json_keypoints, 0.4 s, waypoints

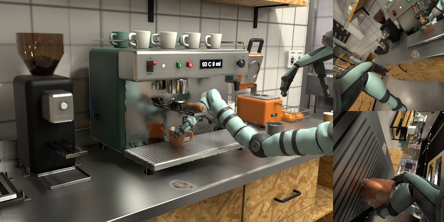R 625 -500 1020, 79 -1 -62, 0 100 0, 62, tips 13 4 105, 18 79 106, 4 79 105. L 276 -54 1255, 0 0 -100, -100 0 0, 81, tips 13 10 103, 18 -89 104, 3 -89 105. Camera 509 802 1371, 12 -97 -20, -99 -12 2
{"right": {"points": [530.5, -499.0, 1094.0, 624.9, -540.6, 1020.3, 625.2, -458.7, 1020.0], "thumb": [12.8, 4.4, 104.6], "index": [18.4, 78.9, 105.5], "middle": [3.9, 78.9, 105.3]}, "left": {"points": [276.2, -53.6, 1375.2, 225.6, -54.2, 1255.3, 326.2, -54.0, 1255.0], "thumb": [12.7, 10.3, 103.3], "index": [17.8, -89.0, 104.3], "middle": [3.4, -89.5, 105.3]}}

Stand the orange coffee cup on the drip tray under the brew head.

{"right": {"points": [529.9, -498.2, 1094.9, 624.2, -540.2, 1021.1, 624.6, -457.6, 1020.7], "thumb": [12.8, 3.1, 104.6], "index": [18.4, 80.0, 105.5], "middle": [3.9, 80.0, 105.3]}, "left": {"points": [275.9, -53.6, 1375.2, 225.4, -54.1, 1255.3, 326.0, -54.0, 1255.1]}}
